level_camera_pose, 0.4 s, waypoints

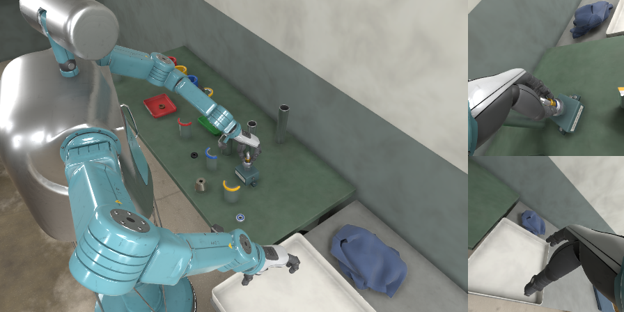R 100 840 423, 0 100 0, 94 0 35, 96, tips 15 -12 123, 21 106 124, 4 106 125. L 75 1015 977, 0 100 0, -99 0 -12, 14, tips 15 -30 125, 24 -58 126, 7 -59 125. Base. Camera 1974, 1 72 70, 100 -2 0
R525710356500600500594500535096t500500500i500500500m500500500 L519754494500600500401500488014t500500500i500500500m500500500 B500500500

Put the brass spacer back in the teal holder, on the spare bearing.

L519748494500600500401500489019t500503499i500497500m500497500
